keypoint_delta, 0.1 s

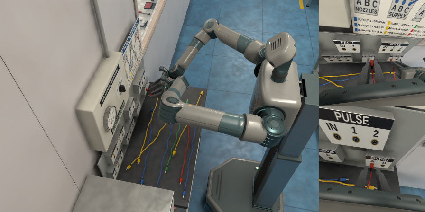R -115 1416 1408, -69 71 15, 22 1 97, 29. L -96 1276 1202, -65 69 34, 21 -26 94, 16. Base. Camera 1515, -3 75 66, 100 4 0

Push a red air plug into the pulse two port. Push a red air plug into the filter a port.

R552461499499500508503500507 L504501513496503487503495516 B500500500
